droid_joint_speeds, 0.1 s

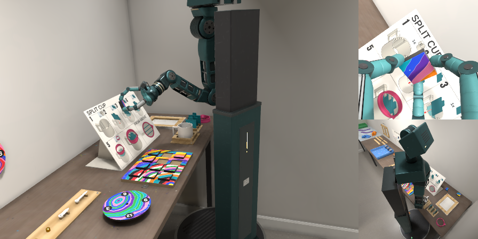R joints -71 -12 137 28 -65 67, 206 402 257, 53 78 -32, 85 -47 24, 49, tips 0 -34 152, 26 15 151, -29 17 152. Torso joints 772. Base. Camera -887 1048 602, 71 -63 -33, -68 -73 -6

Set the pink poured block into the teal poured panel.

[-0.11, 0.18, -0.18, 0.32, -0.68, 1.10, 0.77, 0.000, 0.000, 0.000, 0.000, 0.000, 0.000, 0.000, 0.000, 0.000, 0.000, 0.000, 0.000, 0.00]
